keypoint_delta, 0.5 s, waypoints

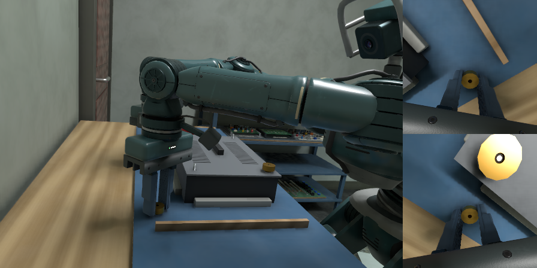R -99 245 707, 0 100 1, 89 0 -45, 23. L -51 244 460, 0 100 0, -60 0 -80, 24. Base. Camera 272, 2 24 97, 100 -10 0

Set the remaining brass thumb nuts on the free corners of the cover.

R503440500518499481481499523 L500463500523500514478500485 B500500500
